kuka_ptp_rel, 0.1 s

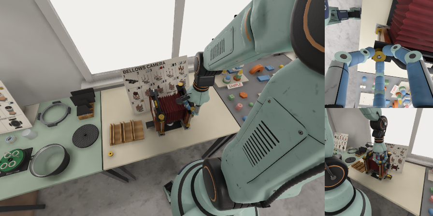R joints 21 -2 138 3 39 6, 276 -108 255, 0 0 -100, 87 -49 0, 19, tips 0 -17 146, 17 7 147, -15 11 146. Torso joints 310. Base. Camera 33 177 771, 50 -26 -83, -46 -89 0

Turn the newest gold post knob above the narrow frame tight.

PTP_REL {A1 -0.06, A2 -0.01, A3 -0.02, A4 0.00, A5 0.03, A6 2.24}
GRIP(4.9)
